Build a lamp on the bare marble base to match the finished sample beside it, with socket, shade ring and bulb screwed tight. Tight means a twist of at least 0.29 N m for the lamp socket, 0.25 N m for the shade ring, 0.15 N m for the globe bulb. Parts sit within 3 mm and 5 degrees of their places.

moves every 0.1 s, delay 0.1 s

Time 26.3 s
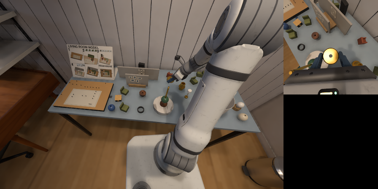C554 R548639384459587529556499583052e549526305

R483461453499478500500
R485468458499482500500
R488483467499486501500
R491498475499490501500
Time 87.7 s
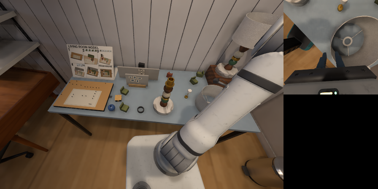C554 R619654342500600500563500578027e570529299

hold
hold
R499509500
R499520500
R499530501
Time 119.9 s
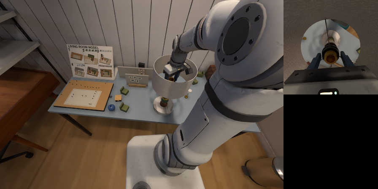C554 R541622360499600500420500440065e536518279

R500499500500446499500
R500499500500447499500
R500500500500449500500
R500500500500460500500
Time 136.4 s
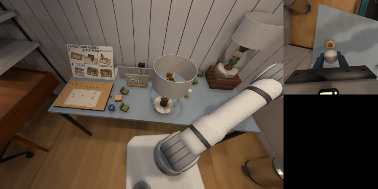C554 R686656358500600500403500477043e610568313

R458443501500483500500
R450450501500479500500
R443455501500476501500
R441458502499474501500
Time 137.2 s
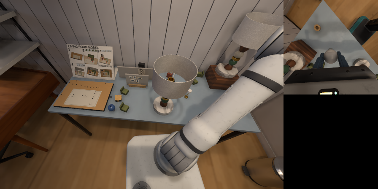C554 R646615359501600500433500426043e576533302

R440460502500468501500
R440460502500467501500
R439459502499467501500
R439459502499467501500
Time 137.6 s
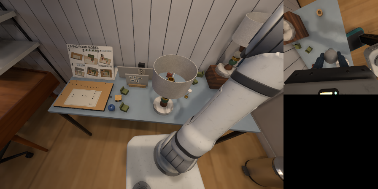C554 R622599359500600501471501404043e558523292

R440460502500467500500
R440460502500467500500
R439460502500467501500
R438463502500468501500
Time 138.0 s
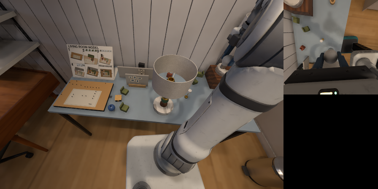C554 R597582359501600500517500401043e545519282

R435470502500469501500
R432479502500469501500
R431494503500470501500
R432511503499472501500
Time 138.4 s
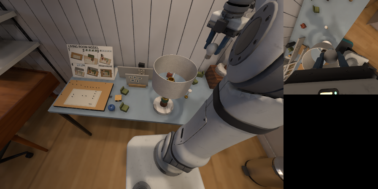C554 R571570359501600500558500418043e537518273

R440530503500474501500
R450546503500476501500
R467554502500479501500
R480556502500482501500
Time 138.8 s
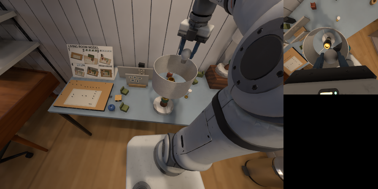C554 R547580360500600500584499445043e535518268

R491549502500488501500
R497539501
R500527500
R500517500
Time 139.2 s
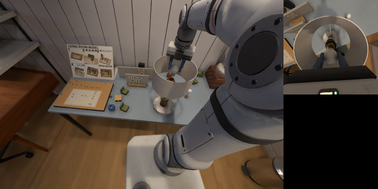C554 R541600360500600499592500461043e535518270

R500508500
hold
hold
hold
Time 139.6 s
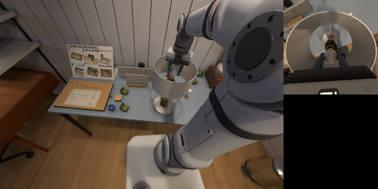C554 R541604360500600499592500461043e536518272

R500500500
R500502501
R500504501501499500500
R500505500
R500505499
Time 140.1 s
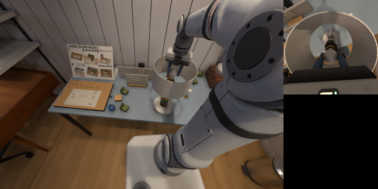C554 R541606360500600500592500462043e536518272

R500506499
R500506500
R500505500
R500505500
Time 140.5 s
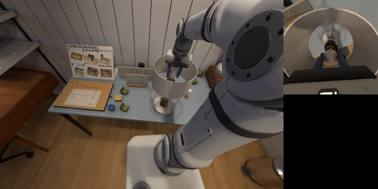C554 R541608360500600500592501462043e536518272

R500506500
R500506500
R500505500
R501500500
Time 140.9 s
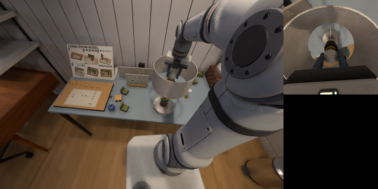C554 R541609360500600500592500462043e536518273

hold
hold
hold
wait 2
R500500500500523500504
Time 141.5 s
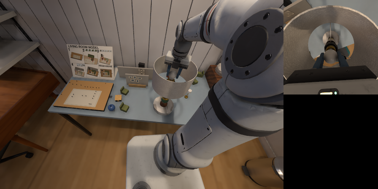C554 R541609360500600500592500462043e536518273

R500500500499545500500
R500500500499557501500
R500500500500557501500
R500500500500557500500
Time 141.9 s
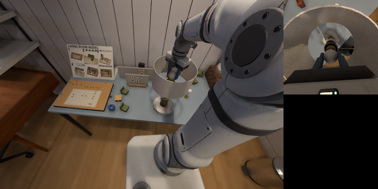C554 R541609360500600500554500416043e536518273

R500500500500557500500
R500500500500558501500
R500500500500558501500
R500500500500557500500
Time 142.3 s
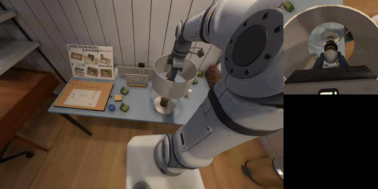C554 R541610360500600500476500403043e536518273

R500500500500557500500
R500500500500558501500
R500500500500558501500
R499500500500557501500
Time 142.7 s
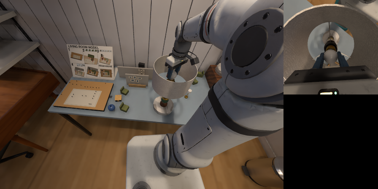C554 R541610360500600500413500451043e536518273

R499500500500557501500
R499500500500558501500
R499500500500558502500
R499500500500557502500
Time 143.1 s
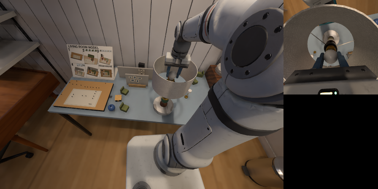C554 R541610360501600500404501529043e536518273

R499500500500557502500
R499500500500558502500
R499500500501558501500
R500500501501557501500
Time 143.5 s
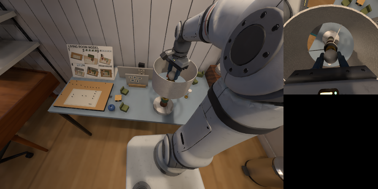C554 R541610360500600499456501590043e536518274

R500500501501557501500
R500500501501558501500
R500500501501558500500
R500500501500557500500
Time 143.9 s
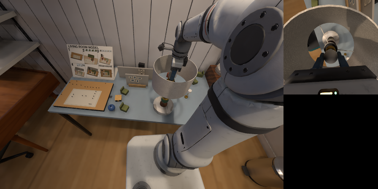C554 R541610360499600499535501594043e536518274

R500500501500557500500
R500500500500558500500
R500500500500554500500
R500500500500535500500
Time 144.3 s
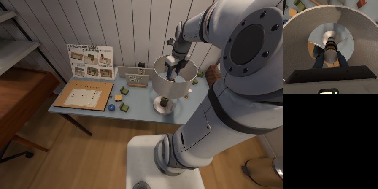C554 R541610360500600500592501540043e536518274

R500500500500514500500
hold
hold
R500500500500500500511
hold
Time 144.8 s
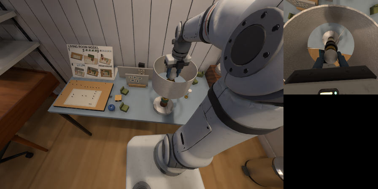C554 R541610360500600500598500519043e536518274

hold
hold
R500500500500496500500
R500500500500478500500
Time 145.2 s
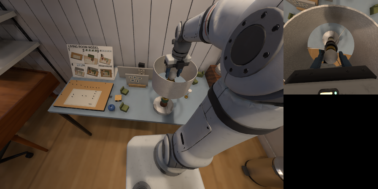C554 R541610360500600500598500519054e536518274

R500500500500457500500
R500499500500446499500
R500499500500443499500
R500500500500443500500
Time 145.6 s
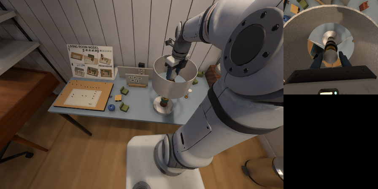C554 R541610360500600500577500564054e536518274

R500500500500443500500
R500500500500443500500
R500500500500443500500
R500500500500443500500
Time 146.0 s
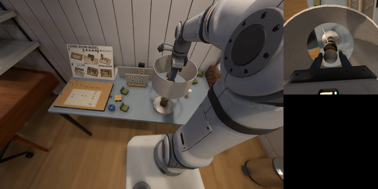C554 R541610360500600500507500600054e536518273

R500500500500443500500
R500500500500443499500
R500500500500443499500
R500500500500443500500
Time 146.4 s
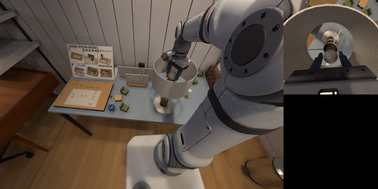C554 R541610360500600500433500574054e536518273

R500500500500443500500
R500499500500443500500
R500499500500443499500
R500500500500443499500
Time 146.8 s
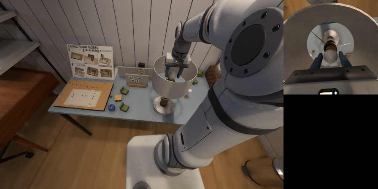C554 R541610360500600500400500503054e536518273

R500500500500445500500
R500500500500457500500
R500500500500472500484
R500500499500487500500
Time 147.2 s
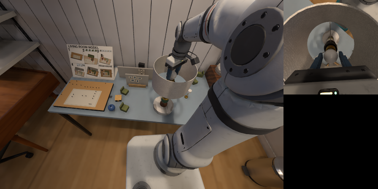C554 R541610360500600500424500435054e536518273

R500500500500497500500
R500500500500503500500
R500500500500508500500
R500500500500522500500
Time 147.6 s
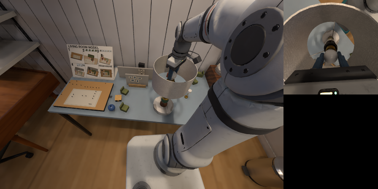C554 R541610360500600500431500427043e536518274

R500500500500537500493
R500500500500547500504
R500500500500551500500
R500500500500553500500
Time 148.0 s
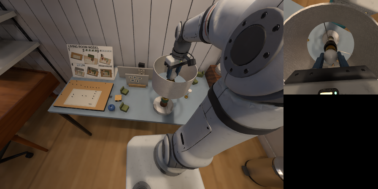C554 R541610360500600500406500465043e536518273

R500500500500553500500
R500500500500553501500
R500500500500554501500
R500500500500554501500
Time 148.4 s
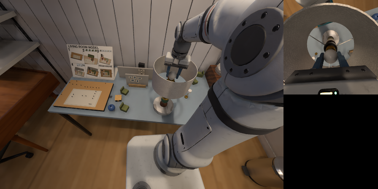C554 R541610360500600500407500538043e536518273

R499500500500553501500
R499500500500553501500
R499500500501553500500
R499500500501554500500
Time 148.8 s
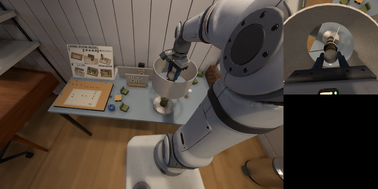C554 R541610360500600499459501591043e536518274

R499500500501554501500
R499500500501553501500
R499500500501553501500
R499500501500553500500
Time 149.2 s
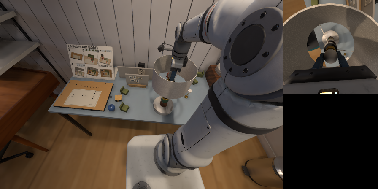C554 R541611360500600500533500595043e536518274

R499500501500554500500
R499500501500554500500
R499500501501550501500
R500500501501532501500
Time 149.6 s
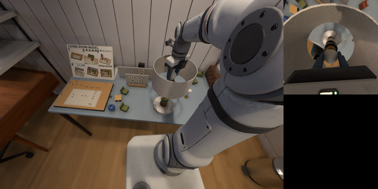C554 R541611360500600499589500546043e536518274

R500500501500513500500
hold
hold
R500500501501500500511
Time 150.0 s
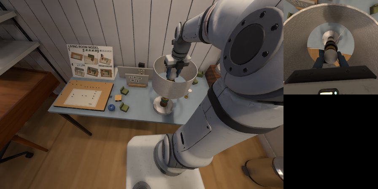C554 R541611360500600499598500519043e536518274

hold
hold
hold
R500500499500496500500
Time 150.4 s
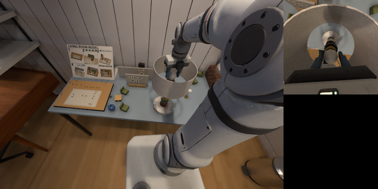C554 R541611360500600500598500519054e536518274

R500500499500477500500
R500500499500457500500
R500499500500445500500
R500499500500443499500
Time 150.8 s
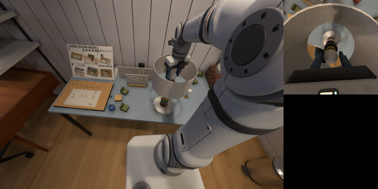C554 R541611360500600500588500547054e536518273

R500500500500443499500
R500500500500443500500
R500500500500443500500
R500500500500443499500
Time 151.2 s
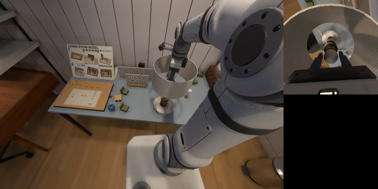C554 R541611360500600500527500596054e536518273

R500500499500443499500
R500500500500443500500
R500500500500443500500
R500500500500443499500
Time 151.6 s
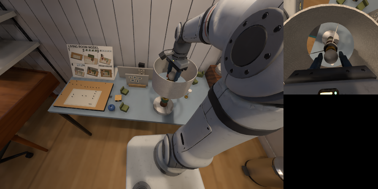C554 R541611360500600500449500586054e536518273

R500499500500443499500
R500499500500442499500
R500500500500442500500
R500500500500443500500
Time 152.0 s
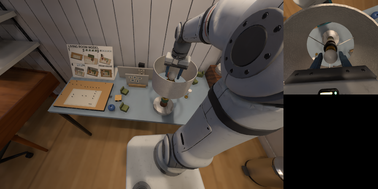C554 R541611360500600500402500522054e536518273

R500500500500443499500
R500500500500445499500
R500500500500458499500
R501500500500473500474
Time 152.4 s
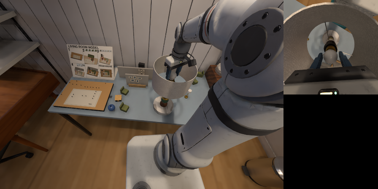C554 R541611360500600500416500445054e536518273

R500500500500487500500
hold
R500500500500503500500
R500500500500508500500
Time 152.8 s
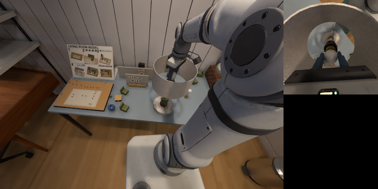C554 R541611360500600500433500426043e536518273

R500500500500522500500
R500500500500537500500
R500500500500548500500
R500500500500552501500
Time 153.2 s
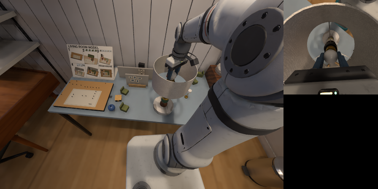C554 R541611360500600500414500449043e536518273

R500500500500553501500
R500500500500553501500
R500500500500554501500
R500500500500554501500
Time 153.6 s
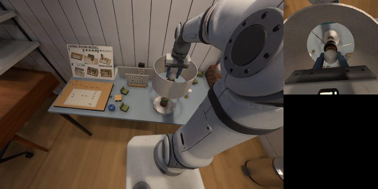C554 R541611360501600500402501520043e536518273

R500500500500554501500
R500500500501554501500
R500500500501554501500
R500500500501553501500
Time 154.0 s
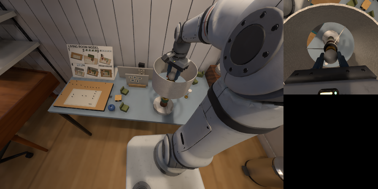C554 R541611360501600499443501582043e536518274

R500500500501553501500
R500500500501553501500
R500500500501548501500
R500500500501540501500
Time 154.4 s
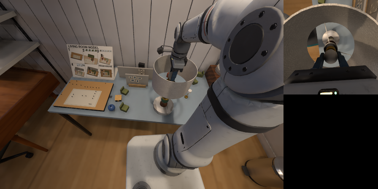C554 R541611360501600499515501599043e536518274

R500500500501530500500
R501500500501521500500
R501500499501514500500
R500500499501508500500
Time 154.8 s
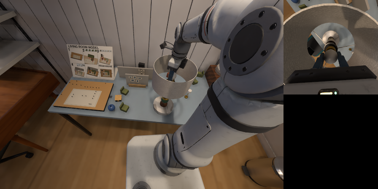C554 R541611360500600499556501583043e536518274

R501500499501504499500
hold
hold
R501500499500501499514
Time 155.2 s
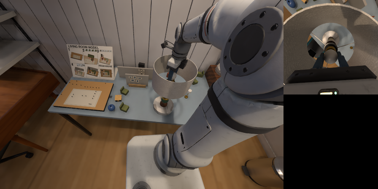C554 R541611360499600500562501578043e536518274

hold
hold
hold
hold
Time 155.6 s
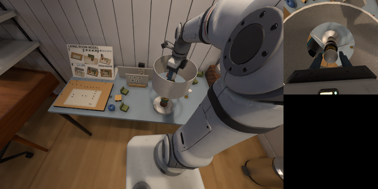C554 R541611360500600499563501578057e536518274

hold
R500490500
R499479500
R499462500
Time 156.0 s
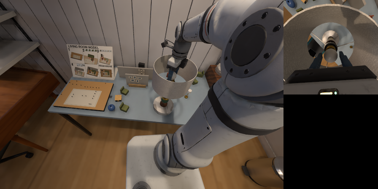C554 R541609360500600500563500578057e536518273

R498448498500500500533
R492440488
R484442475
R473453460
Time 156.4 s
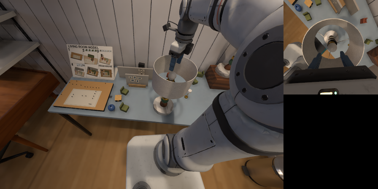C554 R539588357500600500563500578067e535518266

R466465450
R464475448
R466480451
R472484459499499501500
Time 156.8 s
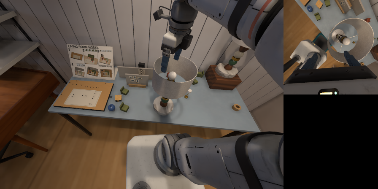C554 R526574338501600500563499578090e538520248

R478487468
R485491478499500501500
R490495486
R495498493
